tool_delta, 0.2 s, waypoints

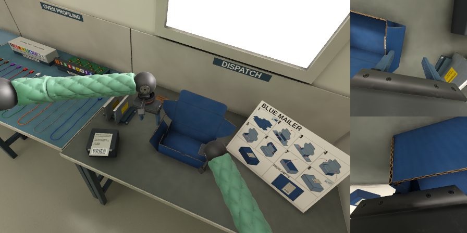R 273 782 468, 19 87 46, -93 0 37, 9. L -29 680 570, 13 99 -5, -92 13 37, 74. Base. Camera 808, 10 74 66, 99 -13 0

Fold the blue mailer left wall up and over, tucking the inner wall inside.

R501502501500500500498 L499473514513501500522 B500500500
